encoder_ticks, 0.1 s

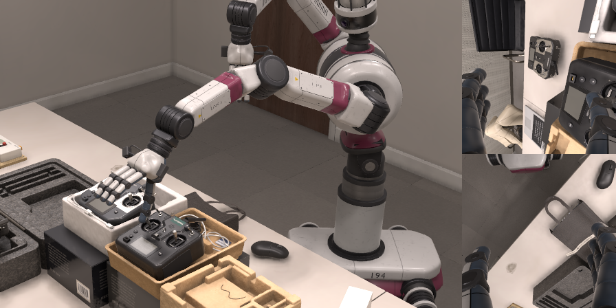R joints 151 0 64 84 -34 -79 -24, 455 69 403, 0 0 -100, 0 100 0, 126, tips 0 -75 145, 23 74 147, 0 74 147, -23 74 147. L joints 126 14 -51 50 43 -36 -5, 721 681 329, 47 48 -74, -52 -53 -67, 126, tips 0 73 146, 23 -74 147, 0 -74 147, -23 -74 147. Torso joints 178. Camera 478 2268 1248, 0 -90 -44, -100 -1 3
3767,2045,2776,3007,1663,1149,1771,126,0,-75,145,23,74,147,0,74,147,-23,74,147,3484,2204,1463,2617,2536,1634,1991,126,0,73,146,23,-74,147,0,-74,147,-23,-74,147,178

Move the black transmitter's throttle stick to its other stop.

3767,2045,2776,3007,1662,1149,1771,126,0,-75,145,23,74,147,0,74,147,-23,74,147,3510,2183,1471,2675,2538,1654,1972,126,0,76,145,23,-74,147,0,-74,147,-23,-74,147,177
